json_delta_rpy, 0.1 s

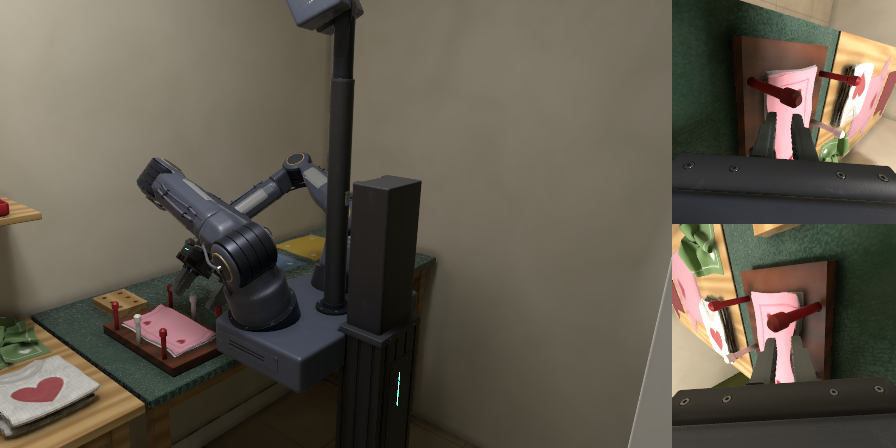R 456 108 95, 1 71 -70, 0 -70 -71, 16. L 297 108 94, 0 71 -70, 1 70 71, 16. Base. Camera -712 883 680, 59 -76 -27, -78 -62 4

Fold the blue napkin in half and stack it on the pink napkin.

{"right": {"position": {"x": -0.1, "y": -3.0, "z": 3.5}}, "left": {"position": {"x": -0.1, "y": -3.1, "z": 3.3}}}
